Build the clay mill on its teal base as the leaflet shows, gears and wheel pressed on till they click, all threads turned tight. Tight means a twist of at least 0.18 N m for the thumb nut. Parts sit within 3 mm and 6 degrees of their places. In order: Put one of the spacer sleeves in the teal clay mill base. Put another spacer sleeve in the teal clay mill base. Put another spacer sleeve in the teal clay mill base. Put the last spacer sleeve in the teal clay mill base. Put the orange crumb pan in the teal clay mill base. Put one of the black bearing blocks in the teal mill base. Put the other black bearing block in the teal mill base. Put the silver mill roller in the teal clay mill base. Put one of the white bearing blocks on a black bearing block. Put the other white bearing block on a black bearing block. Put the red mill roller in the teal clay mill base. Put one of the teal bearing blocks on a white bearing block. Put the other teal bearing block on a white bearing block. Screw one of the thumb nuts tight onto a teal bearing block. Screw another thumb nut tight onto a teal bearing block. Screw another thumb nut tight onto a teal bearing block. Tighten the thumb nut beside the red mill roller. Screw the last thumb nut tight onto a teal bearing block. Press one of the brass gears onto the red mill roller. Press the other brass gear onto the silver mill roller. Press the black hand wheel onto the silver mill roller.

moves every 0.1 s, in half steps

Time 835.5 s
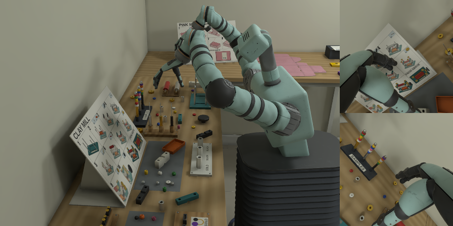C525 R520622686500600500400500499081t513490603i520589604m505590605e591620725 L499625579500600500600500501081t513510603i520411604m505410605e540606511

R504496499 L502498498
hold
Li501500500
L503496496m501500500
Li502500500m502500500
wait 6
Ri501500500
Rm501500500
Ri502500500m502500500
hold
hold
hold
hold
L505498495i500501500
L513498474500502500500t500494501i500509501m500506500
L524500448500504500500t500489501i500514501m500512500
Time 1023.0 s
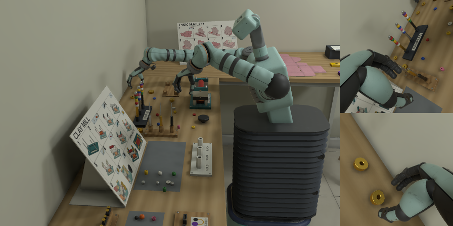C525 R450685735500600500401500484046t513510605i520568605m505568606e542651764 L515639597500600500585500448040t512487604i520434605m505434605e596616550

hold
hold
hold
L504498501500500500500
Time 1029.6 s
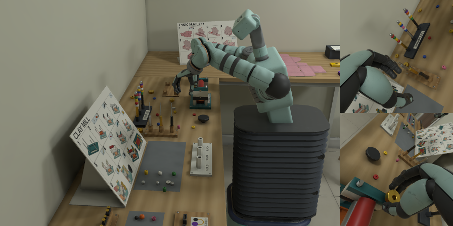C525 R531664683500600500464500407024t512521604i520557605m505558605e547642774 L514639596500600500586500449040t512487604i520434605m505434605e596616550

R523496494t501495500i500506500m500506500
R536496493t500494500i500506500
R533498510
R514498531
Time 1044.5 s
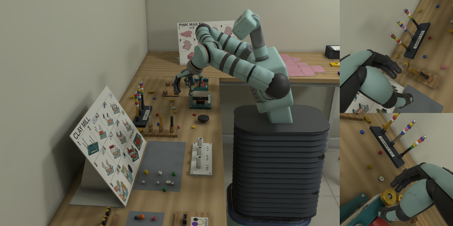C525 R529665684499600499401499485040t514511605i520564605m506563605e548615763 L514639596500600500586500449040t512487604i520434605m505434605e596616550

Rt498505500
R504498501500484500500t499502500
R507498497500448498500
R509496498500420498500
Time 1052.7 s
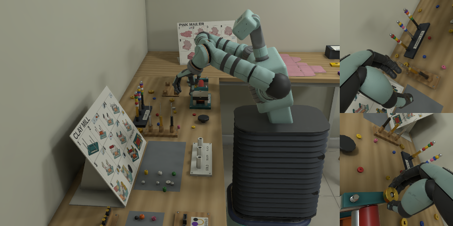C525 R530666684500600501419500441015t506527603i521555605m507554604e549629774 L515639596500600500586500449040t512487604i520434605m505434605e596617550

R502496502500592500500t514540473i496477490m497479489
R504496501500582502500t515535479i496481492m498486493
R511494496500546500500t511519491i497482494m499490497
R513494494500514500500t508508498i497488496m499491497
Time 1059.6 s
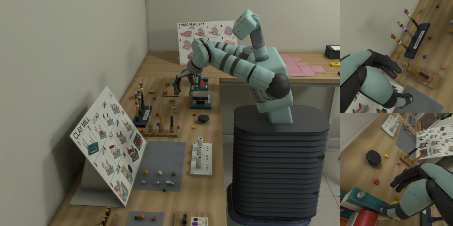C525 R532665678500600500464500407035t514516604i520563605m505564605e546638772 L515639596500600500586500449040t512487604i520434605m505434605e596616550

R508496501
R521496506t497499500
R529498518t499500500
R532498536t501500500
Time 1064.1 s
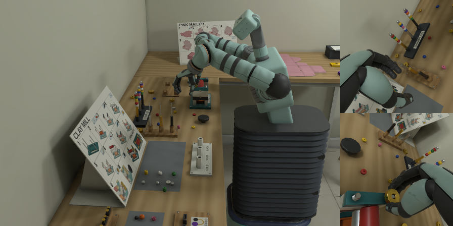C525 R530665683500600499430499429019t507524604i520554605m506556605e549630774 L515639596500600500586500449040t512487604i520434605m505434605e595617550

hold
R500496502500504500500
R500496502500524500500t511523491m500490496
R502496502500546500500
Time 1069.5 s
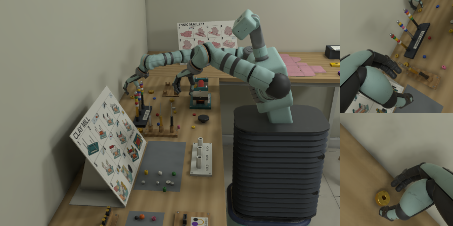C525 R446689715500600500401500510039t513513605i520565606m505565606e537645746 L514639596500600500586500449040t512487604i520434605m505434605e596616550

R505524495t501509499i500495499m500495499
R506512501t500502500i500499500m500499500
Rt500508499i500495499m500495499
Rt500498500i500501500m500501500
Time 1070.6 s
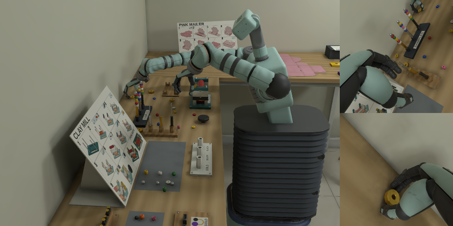C525 R446693714499600499401499510034t513516604i520563605m505563605e537647745 L514639596500600500586500449040t512487604i520434605m505434605e596616550

Rt500511500i500489500m500489500
Rt500506500i500498500m500498500
Rt499500500i500499500m500499500
Rt500503499i500498499m500497499
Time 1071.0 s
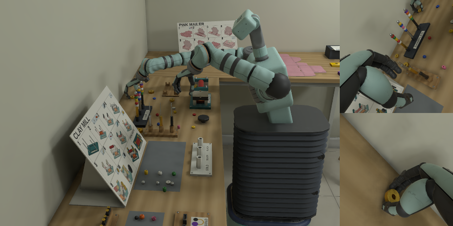C525 R446693714499600499401499510024t513521604i520557605m506558605e537647745 L514639596500600500586500449040t512487604i520434605m505434605e596616550

Rt501512497i499492498m500491497
Rt502521493i499488497m499488496
Rt502524492i499489497m499488496
hold
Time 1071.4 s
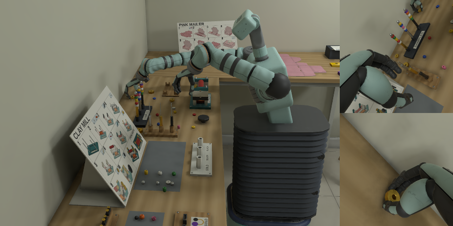C525 R446693714499600499401499510019t513523604i520553605m505556605e537647745 L514639596500600500586500449040t512487604i520434605m505434605e596616550

Rm500488495
hold
Ri498490497
hold
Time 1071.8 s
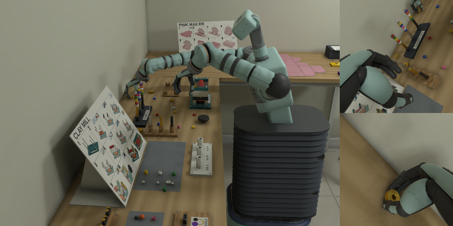C525 R446693714499600499401499510019t513523604i520553605m506556605e537647745 L514639596500600500586500449040t512487604i520434605m505434605e596616550

R506488501
R506476503
R510452502500492500500
R523426498500480500500
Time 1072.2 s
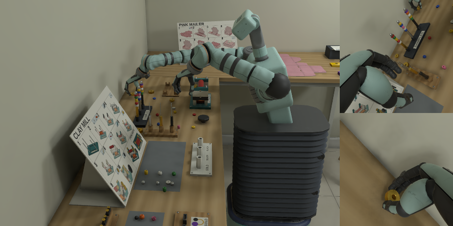C525 R447686714499600500400499506019t513523604i520553605m506556605e537645747 L514639596500600500586500449040t512487604i520434605m505434605e596616550

R540412495500470500500
R559412491500464500500e516460558
R574420487500464500500
R585428483500464498500
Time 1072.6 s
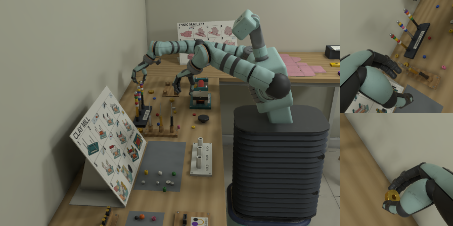C525 R460668711499600500402499480019t513523604i520553605m506556605e541636760 L515639596500600500586500449040t512487604i520434605m505434605e596616550

R583444483498466498500
R570460487498474498500
R547476490500484498500
R521490496500492498500
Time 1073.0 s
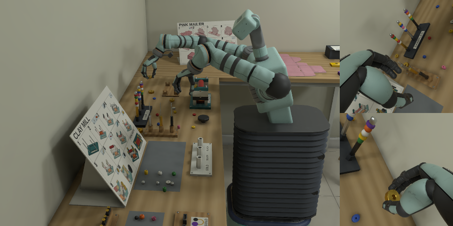C525 R472661708499600500407499464019t513523604i520553605m506556605e545633769 L515639596500600500586500449040t512487604i520434605m505434605e596616550

hold
hold
R504496503
B496502500
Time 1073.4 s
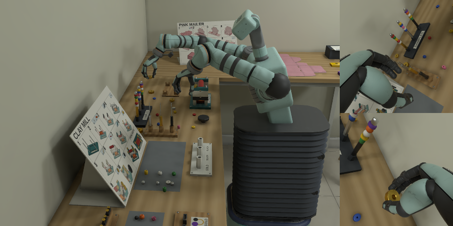C525 R472661708500600500407500464019t513523604i520553605m506556605e545633769 L514639596500600500586500449040t512487604i520434605m505434605e596616550

B486506500
B472512500
B460518500
B453521500
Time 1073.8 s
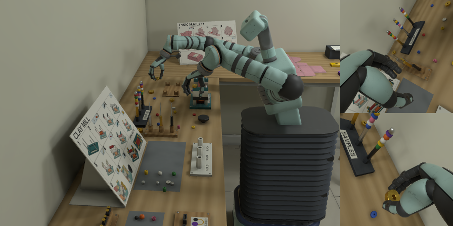C525 R485661702500600500407500464019t513523604i520553605m506556605e556633764 L527639589500600499586500449040t512487604i520434605m505434605e607616544

B454520500
B462516500
B475511500
B489505500
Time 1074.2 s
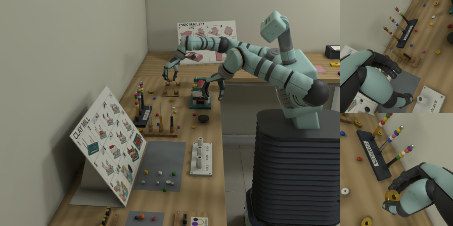C525 R500661693499600500407500464019t513523604i520553605m506556605e571633754 L542639580500600500586500449040t512487604i520434605m505434605e621617535

hold
hold
hold
hold
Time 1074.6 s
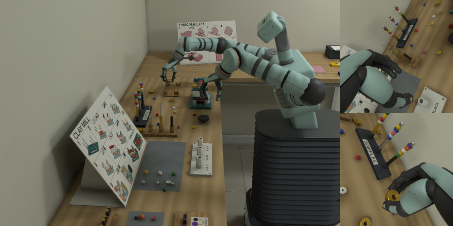C525 R498662694500600500407500464019t513523604i520553605m506556605e572633754 L540639581500600500586500449040t512487604i520434605m505434605e622617535

hold
hold
hold
hold
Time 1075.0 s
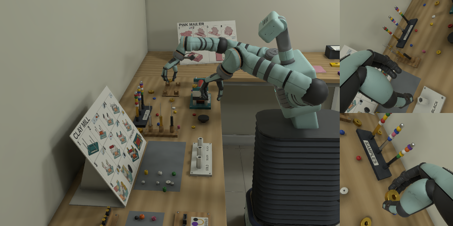C525 R499661693500600500407500464019t513523604i520553605m506556605e572633754 L541639581500600500586500449040t512487604i520434605m505434605e622616535

hold
R530486493500490500500
R558478482500478500500
R581476479500470500500
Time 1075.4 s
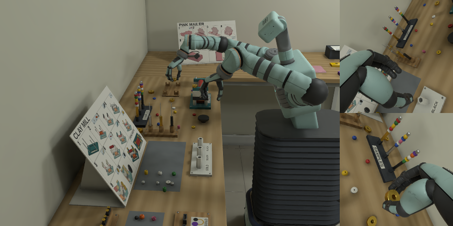C525 R507659691500600500411500454019t513523604i520553605m506556605e573632756 L541639581500600500586500449040t512487604i520434605m505434605e622616535

R597480480500466500500
R606486479500464500500
R606492477500464498500
R606498475500464498500
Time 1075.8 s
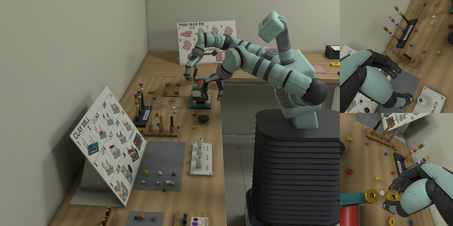C525 R529657686499600500426499433019t513523604i520553605m506556605e579631764 L541639581500600500586500449040t512487604i520434605m505434605e622616535

R604506477498464498500
R585514483498470498500
R559516489500478498500
R534512494500488498500
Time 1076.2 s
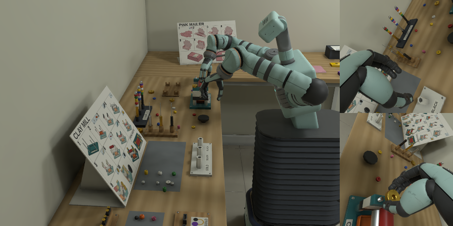C525 R544660682499600500441500419019t513523604i520553605m506556605e582633769 L541639581500600500586500449040t512487604i520434605m505434605e622616535

hold
hold
R502496500500498498500
hold
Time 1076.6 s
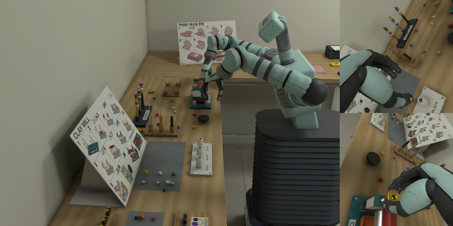C525 R545660682500600500442500419019t513523604i520553605m506556605e582633769 L541639581500600500586500449040t512487604i520434605m505434605e622616535

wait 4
R502498500
hold
hold
hold
R502498500500500502500
R504502501
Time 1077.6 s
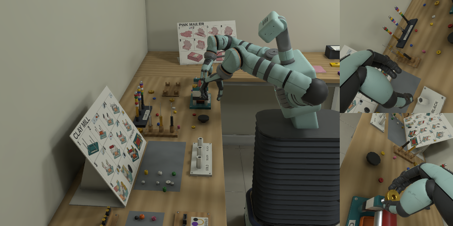C525 R545661681500600500442500419019t513523604i520553605m506556605e581633769 L541639581500600500586500449040t512487604i520434605m505434605e622616535

R504504501498500502500
R504506503
R504508503t501523492
R502508500
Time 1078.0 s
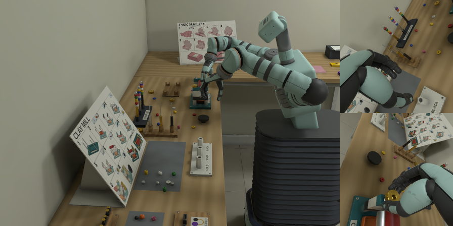C525 R545663681499600499442499419019t513523604i520553605m506556605e582635769 L541639581500600500586500449040t512487604i520434605m505434605e622616535

R502508500
R502508502
R502504502
hold
hold
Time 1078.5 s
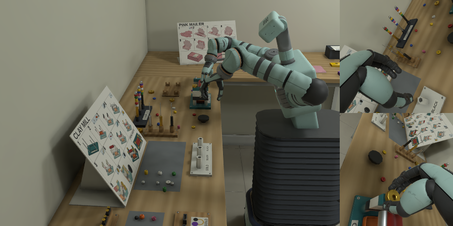C525 R545664681499600499442499419019t512523604i520553605m506556605e582636769 L541639581500600500586500449040t512487604i520434605m505434605e622616535

R500500502t501513497i500495499m499493498
R500498502t500501500i500499500m500499500
Rt500499500i500501500m500501500
R502498500t500499500i499502500m500502500
R504498501t500499500i499502500m500502500
R506498499t500498500i500503500m500503500
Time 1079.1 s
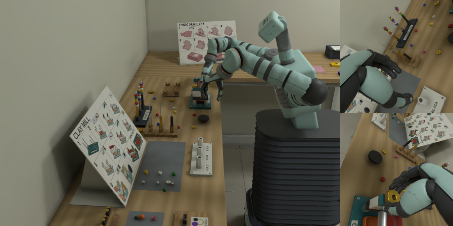C525 R545664681499600499442499419024t513520605i519556605m506558605e582636769 L541639581500600500586500449040t512487604i520434605m505434605e622617535

R520496490t500494499i500507500m500506500
R534496484
R535496500t500497500i500505500
R522498524
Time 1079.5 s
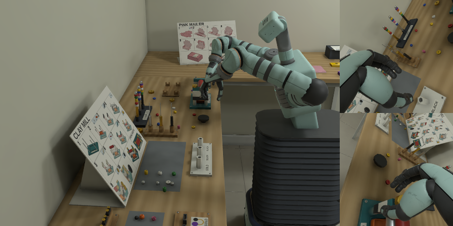C525 R551664680499600499442499419036t512515604i520562605m506564605e582634770 L541639581500600500586500449040t512487604i520434605m505434605e622616535

R479498547
R437498551
R426498515m498492499
R449500468m499494499
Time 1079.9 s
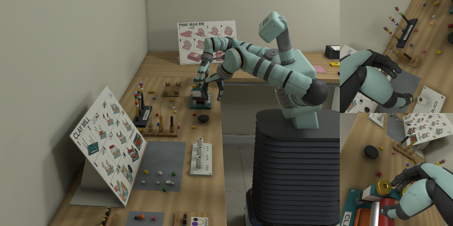C525 R539664685500600499442499418037t512515605i520564605m506564606e583637771 L541639581500600500586500449040t512487604i520434605m505434605e622617535

R507498440502502500500m499498500
R562496440
R578494488m500501500
R558494537t511509501
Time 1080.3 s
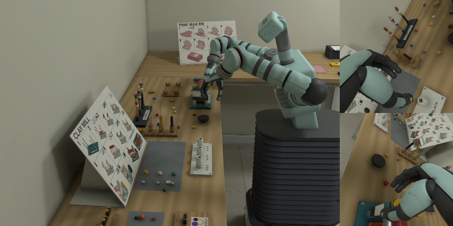C525 R550664679499600500441500419038t511513605i520563605m505563605e580634767 L541639581500600500586500449040t512487604i520434605m505434605e622616535

R496498562t504504500
R440500560t501501500
R426500517m498492499
R447500468t499500500m499493499
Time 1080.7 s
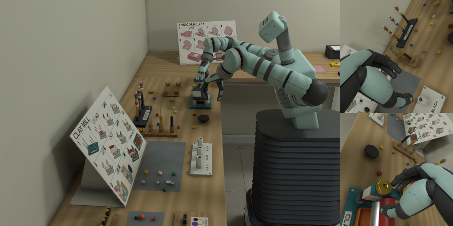C525 R539664685500600500442500419037t513515605i520564605m505564605e583636771 L541639581500600500586500449040t512487604i520434605m505434605e622617535

R508498438m500498500
R564496443
R577494490m500501500
R556494537t510509500
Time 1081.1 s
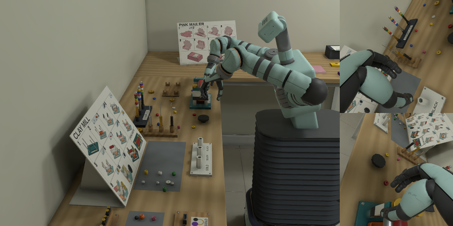C525 R550664679499600500442500419038t511513605i520563605m505563605e580634767 L541639581500600500586500449040t512487604i520434605m505434605e622616535

R496498562t503504500
R440500558t501501500
R426500517m498493499
R447500470m499494499
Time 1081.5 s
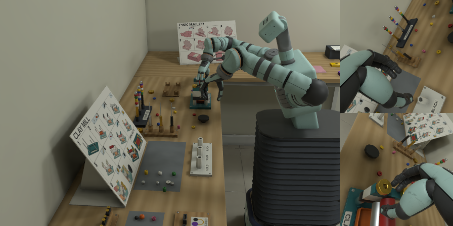C525 R539665685500600500442500419037t513515605i520564605m505564605e583636771 L541639581500600500586500449040t512487604i520434605m505434605e622617535

R507498440m500498500
R564496441
R578494488
R556494537t510509500
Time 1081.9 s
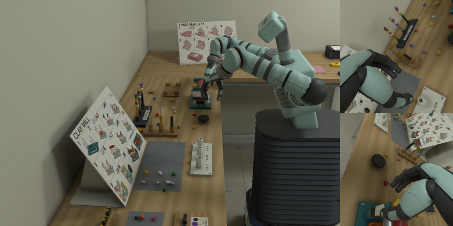C525 R550664679499600500442500419038t512513605i520563605m506563605e580634767 L541639581500600500586500449040t512487604i520434605m505434605e622616535

R496498564t503504500
R440500560t500501500
R424502516
R447502470m498494499
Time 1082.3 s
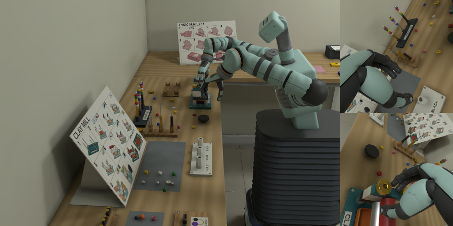C525 R539665685500600500442500419036t513515605i520564605m506564606e583636771 L541639581500600500586500449040t512487604i520434605m505434605e622617535

R509496441m499499499
R564494443
R578494488
R556494537t510509500
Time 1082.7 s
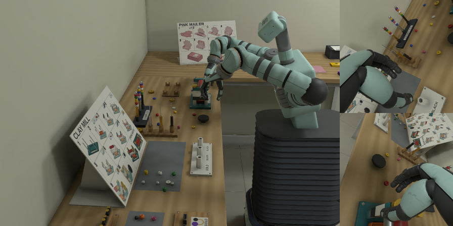C525 R550664679499600500442500419038t511513605i520563605m505564605e580633767 L541639581500600500586500449040t512487604i520434605m505434605e622616535

R494498564t503504500
R440500560t501501500
R426502517
R442502473m500494500
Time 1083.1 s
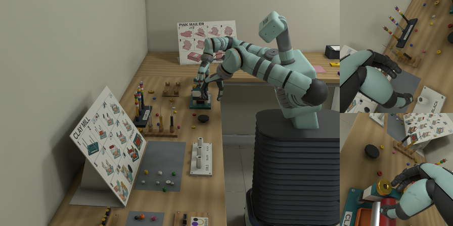C525 R539665685500600500442500419037t513515604i520564605m505564605e583636771 L541639581500600500586500449040t512487604i520434605m505434605e622617535

R469496468m500498500
R493494484
hold
Rm500501500
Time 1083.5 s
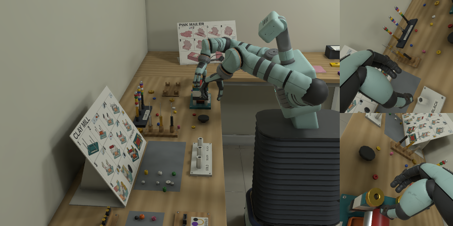C525 R537665681500600500441500419035t513515604i520563605m505563605e579636766 L541639581500600500586500449040t512487604i520434605m505434605e622616535

R508498500
R539498477
R571498460
R577496492
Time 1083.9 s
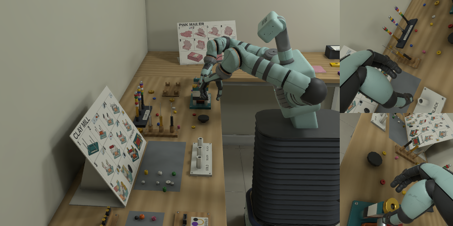C525 R546665677499600500442500419041t508510604i520563605m505564605e579634766 L541639582500600500586500449040t512487604i520434605m505434605e622616535

R557496535t511509501
R496498562t503504500
R442498560t500501500
R426500517m499493499
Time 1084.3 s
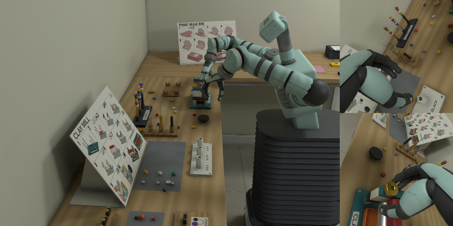C525 R543665686499600500442500419039t513515605i521568606m506566605e585635773 L542639580500600500586500449040t512487604i520434605m505434605e622616535

R447500468m499494499
R509498439m500498500
R564496443
R577494490
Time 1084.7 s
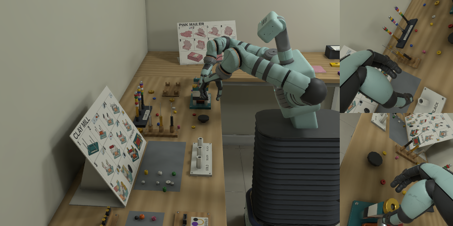C525 R546665677499600500442500419041t508509604i520563605m505563605e579634766 L541639582500600500586500449040t512487604i520434605m505434605e622616535

R558494537t511509500
R496498564t504504500
R440500560t501501500
R424502516t499500500
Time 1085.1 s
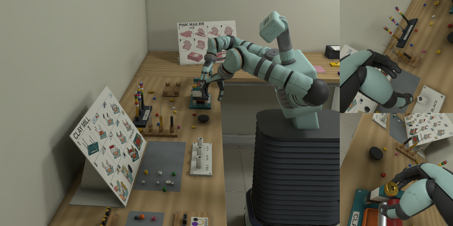C525 R543665686499600500442500419039t513515604i521568606m506566606e585635773 L542639580500600500586500449040t512487604i520434605m505434605e622617535

R447500470m499494499
R509496441
R564496443
R577494490m500501500
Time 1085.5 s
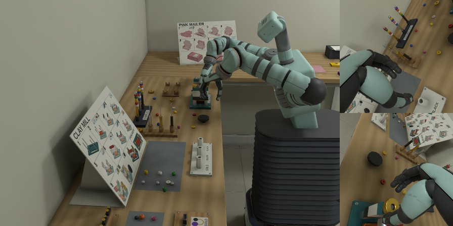C525 R546665677499600500442500419041t508509604i520563605m506563605e579634766 L541639582500600500586500449040t512487604i520434605m505434605e622616535

R558494537t511509501
R494498564t504504500
R440500560t501501500
R426502517m498493499
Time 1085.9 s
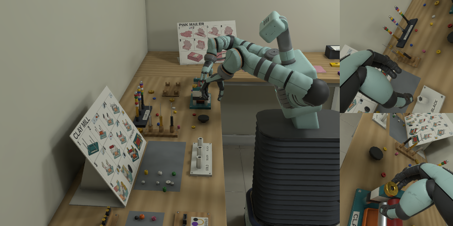C525 R543665686499600500442500419040t514515604i521568606m506567605e585635773 L541639580500600500586500449040t512487604i520434605m505434605e622617535

R447502468t499500500m499493499
R509498441m500498500
R563494445
R577494490
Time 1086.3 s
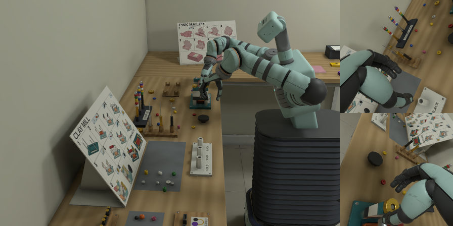C525 R546665677499600500442500419041t508510604i520563605m506563605e579634766 L541639582500600500586500449040t512487604i520434605m505434605e622616535

R556494537t510509501
R494498564t503504500
R440500560t501501500
R426502517
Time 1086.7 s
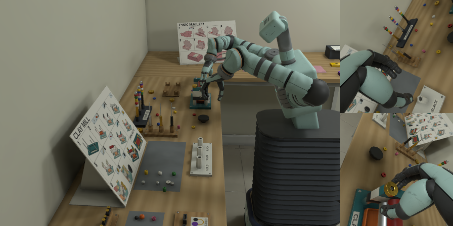C525 R543665686499600500442500419039t513515605i521568606m506566606e585635773 L542639580500600500586500449040t512487604i520434605m505434605e622617535

R447502470m498494499
R507498440i500498500m499499500
R562496442
R577494490
